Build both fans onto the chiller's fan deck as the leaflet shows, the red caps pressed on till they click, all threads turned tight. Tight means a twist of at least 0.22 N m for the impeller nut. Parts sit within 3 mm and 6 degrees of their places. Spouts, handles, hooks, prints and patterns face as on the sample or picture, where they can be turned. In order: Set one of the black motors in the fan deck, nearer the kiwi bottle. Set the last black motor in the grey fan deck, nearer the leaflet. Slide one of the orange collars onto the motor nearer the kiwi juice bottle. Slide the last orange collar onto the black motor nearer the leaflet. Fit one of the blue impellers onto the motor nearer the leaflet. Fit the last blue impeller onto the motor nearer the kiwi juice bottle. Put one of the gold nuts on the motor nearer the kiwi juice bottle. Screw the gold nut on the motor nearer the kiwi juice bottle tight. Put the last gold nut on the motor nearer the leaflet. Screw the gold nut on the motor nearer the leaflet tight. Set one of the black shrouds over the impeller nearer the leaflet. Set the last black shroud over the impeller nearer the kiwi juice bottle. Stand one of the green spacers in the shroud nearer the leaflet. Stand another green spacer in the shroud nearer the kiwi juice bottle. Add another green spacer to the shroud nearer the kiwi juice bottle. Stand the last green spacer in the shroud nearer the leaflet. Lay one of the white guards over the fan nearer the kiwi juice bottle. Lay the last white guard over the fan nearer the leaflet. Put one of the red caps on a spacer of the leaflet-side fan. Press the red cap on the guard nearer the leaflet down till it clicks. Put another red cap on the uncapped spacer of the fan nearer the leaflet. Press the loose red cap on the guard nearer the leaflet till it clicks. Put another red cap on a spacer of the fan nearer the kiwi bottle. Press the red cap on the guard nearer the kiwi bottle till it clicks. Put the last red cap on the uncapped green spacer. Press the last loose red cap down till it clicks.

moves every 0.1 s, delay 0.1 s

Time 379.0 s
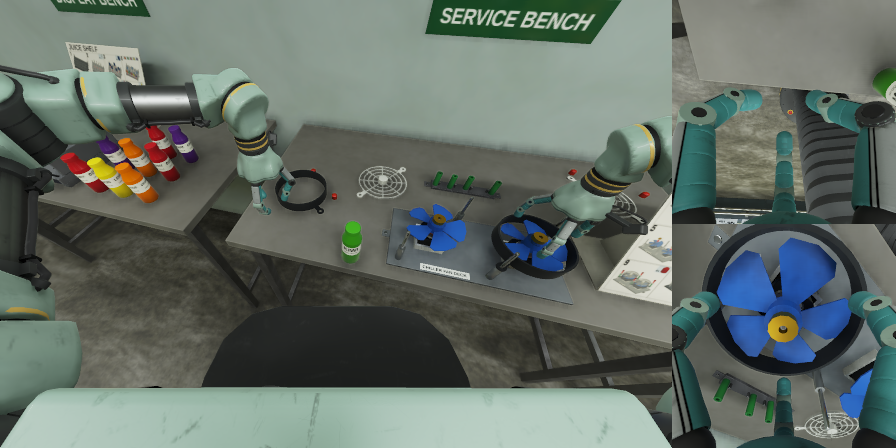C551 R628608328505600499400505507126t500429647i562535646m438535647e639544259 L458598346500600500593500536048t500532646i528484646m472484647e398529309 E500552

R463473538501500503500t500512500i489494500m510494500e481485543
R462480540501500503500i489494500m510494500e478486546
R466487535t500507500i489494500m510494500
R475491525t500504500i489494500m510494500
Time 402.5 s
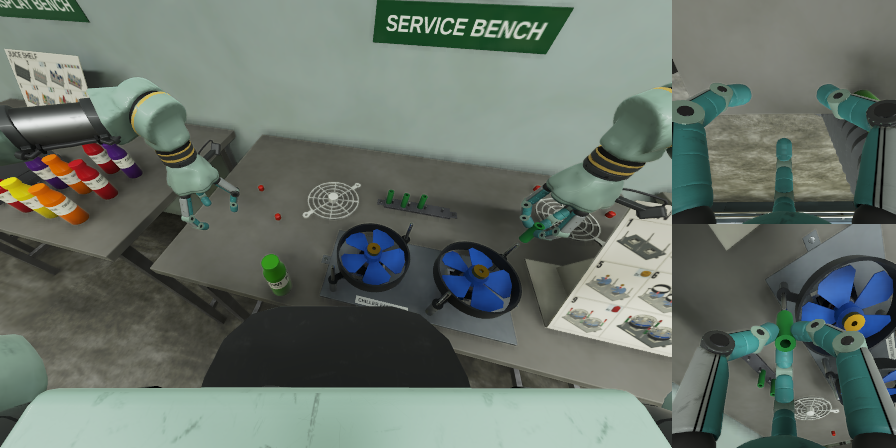C551 R607592320500600499404500472014t500486646i514508646m488507646e640539258 L425598337500600500597500526070t500543646i537479646m463479647e374530288 E500552

R500507499
R500507499
R499506499m515494492
R499506499
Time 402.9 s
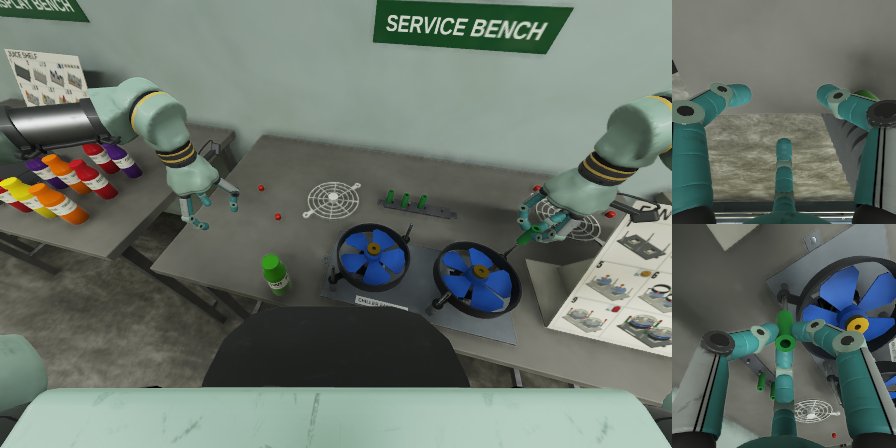C551 R608595320500600499404500472014t500486646i514508646m488507646e640540258 L425598337500600500597500526070t500543646i537479646m462479647e374530288 E500552

R499507499
R499507498
R500505498
hold
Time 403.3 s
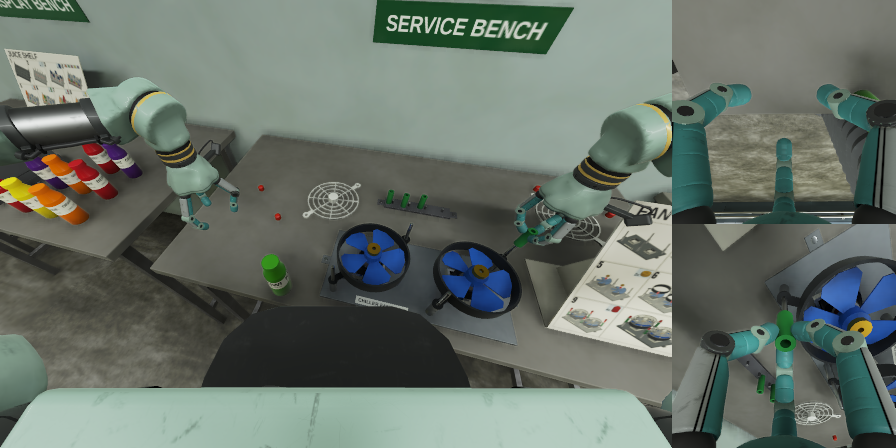C551 R607597320500600499404500472014t500486646i514508646m488508646e640541258 L425599337500600500597500526070t500543646i537479646m462479647e374530288 E500552

R500500499
hold
R499499499
hold
hold
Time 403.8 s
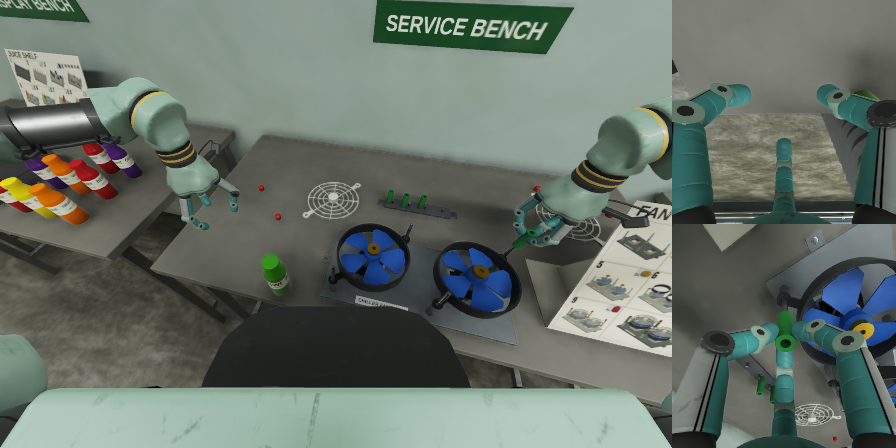C551 R608598320500600499404500472014t500486646i514508646m488508646e640541257 L425598337500600500597500526070t500543646i537479646m462479647e374530288 E500552

hold
R499508499
R499517499
R500527499
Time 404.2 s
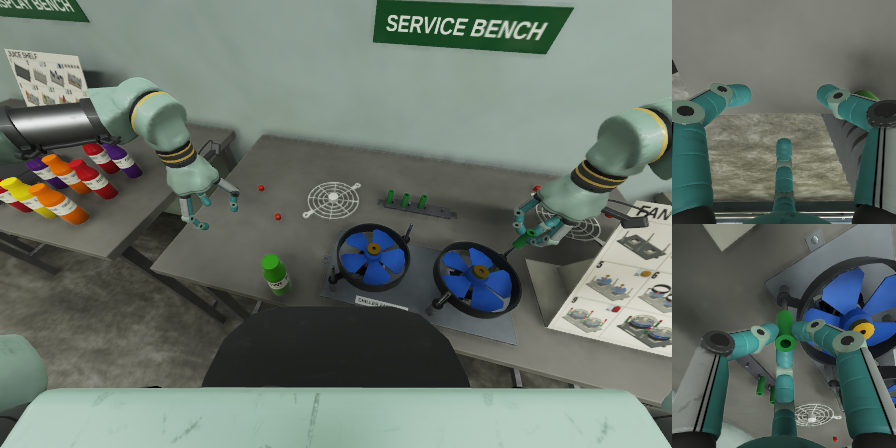C551 R607599320500600499404500472014t500486646i514508646m488508646e640542258 L425598337500600500597500526070t500543646i537479646m462479647e374530288 E500552

R500532499
R500531499
R499527499i484492491m515494492
R499518499
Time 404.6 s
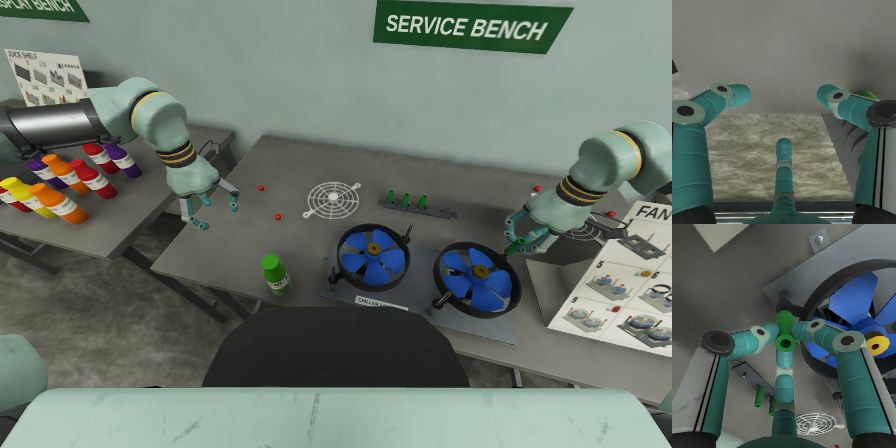C551 R608609320500600499404500472014t500486646i514508646m488508646e640544258 L425599337500600500597500526070t500543646i537479646m463479647e374530288 E500552

R499511499t500508497i488494494m511496495
Rt500502499i496498498m504498498
R500503499t500499500i501500500m499500500
Rt500498500i502501500m498501500
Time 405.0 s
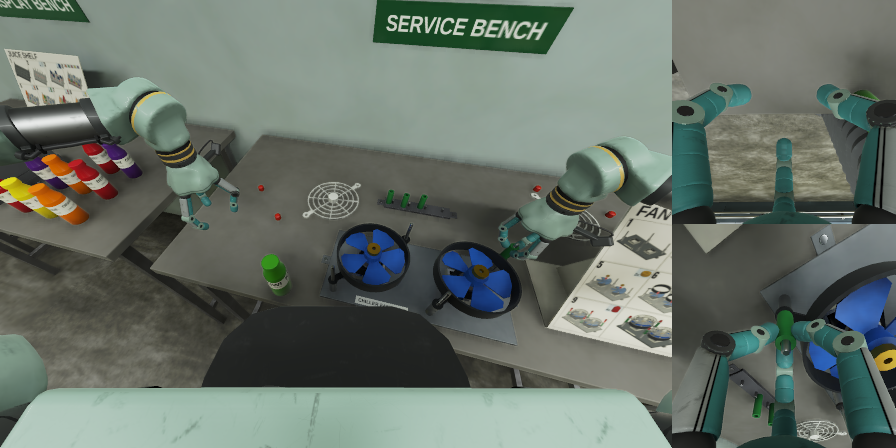C551 R607613320500600499404500472014t500486646i514508646m488508646e640545258 L425598337500600500597500526070t500543646i537479646m462479647e374530288 E500552

Rt500497500i503501500m497502500
Rt500496500i503502500m497502500
R499499498t500491500i507504500m492504500
Ri505503500
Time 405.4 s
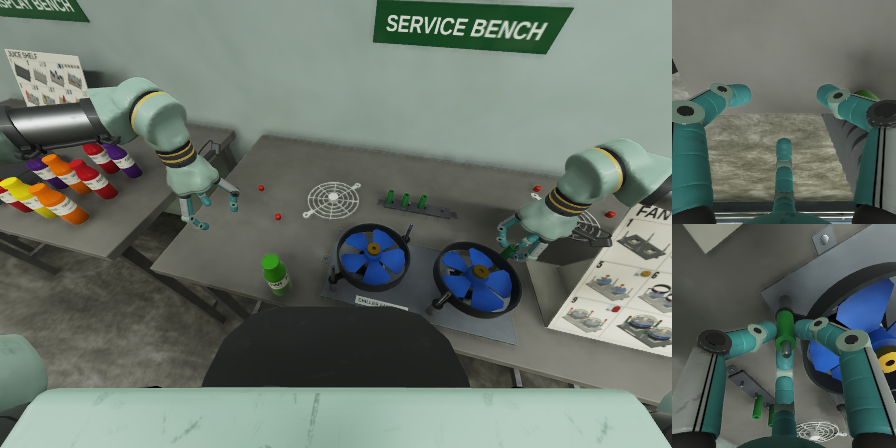C551 R608614320500600499404500472021t500482646i517510646m485509646e640545258 L425598337500600500597500526070t500543646i537479646m462479647e374530288 E500552

Rt500494500
R499497499
R499487499e499494501
R499474499e499491502
